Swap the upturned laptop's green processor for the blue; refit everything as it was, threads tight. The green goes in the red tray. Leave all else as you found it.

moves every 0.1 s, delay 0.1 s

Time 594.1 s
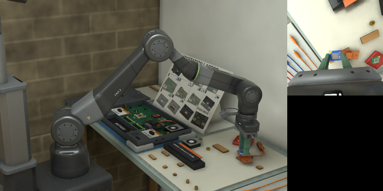C520 R595692623500600500487500599036e512591630

R463496542500512501500
R463499542500512501500
R463499542500512500500
R463499541501512500500
R463499541501512500500
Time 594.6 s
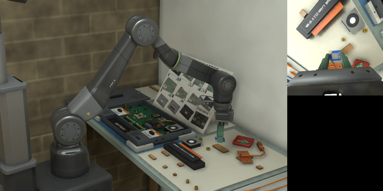C520 R574690648500600500512500599036e499580640

R463499541500512500500
R463499542500512500500
R463499542501512500500
R463499541501512501500
R463499541500512501500
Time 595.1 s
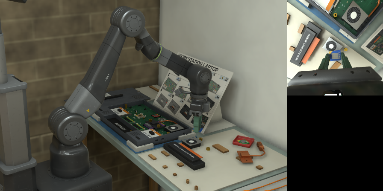C520 R555690671500600500535500594036e486574649

R464499541500512500500
R464499541501512500500
R463499541501513500500
R463499541500513500500
R464499541500512500500
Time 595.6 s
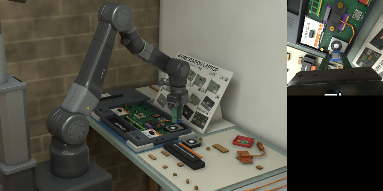C520 R535690694500600500556500583036e475571657

R464499541501512501500
R464500541501512501500
R464500541500512500500
R463499541500512500500
R463499540501512500500
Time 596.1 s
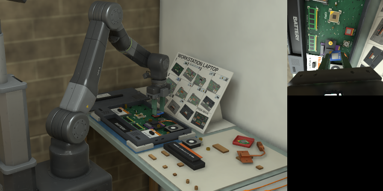C520 R516690716500600499573500568036e465572667

R465500539501512500500
R469502536501511501500
R473504531501509501500
R480506521500506500500
R487506513500504500500
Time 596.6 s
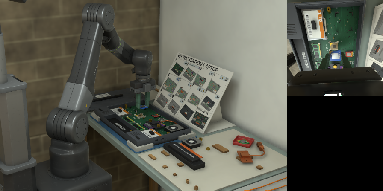C520 R500691736500600500585500553036e457575676

R494506505
R498506501501501500500
hold
R500500499
hold
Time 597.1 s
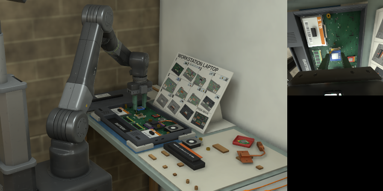C520 R497694739500600500586500550036e456577679

hold
hold
R500499498
R501499497
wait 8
R500507498
R500514498
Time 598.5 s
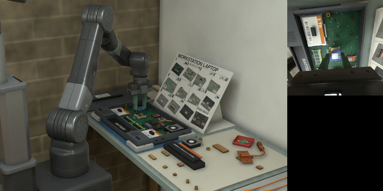C520 R498694738500600500586500550036e457577679

R500516498
R500514499
R500511499
R500507499
R500504498
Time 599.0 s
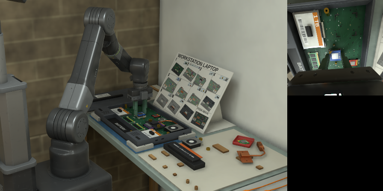C520 R498702738500600500586500550036e458580683

R500502498
R500501499
hold
hold
R500500499500499500510
hold
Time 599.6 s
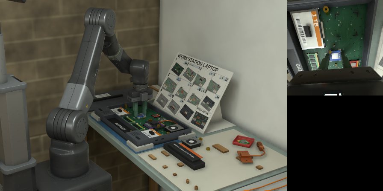C520 R498703738500600500586500550036e458580684

hold
hold
hold
hold
R499487499
R502475497500500500491
